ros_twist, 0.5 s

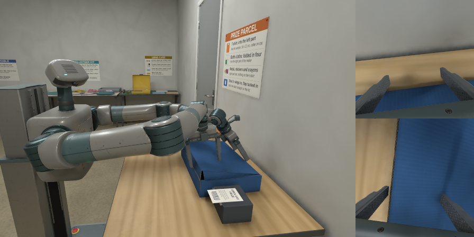R 677 -83 867, 17 1 -99, 98 5 17, 128. L 914 45 839, 58 3 -82, 5 -100 0, 125. Base. Camera 437 -907 1302, 12 96 -26, 99 -12 1

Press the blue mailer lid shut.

right_twist: {linear: {x: -0.004, y: 0.000, z: -0.030}, angular: {x: 0.00, y: 0.00, z: 0.00}}
right_gripper: {position: 0.128}
left_twist: {linear: {x: 0.000, y: 0.000, z: 0.000}, angular: {x: 0.00, y: 0.00, z: 0.00}}
left_gripper: {position: 0.125}
cmd_vel: {linear: {x: 0.000, y: 0.000}, angular: {z: 0.000}}
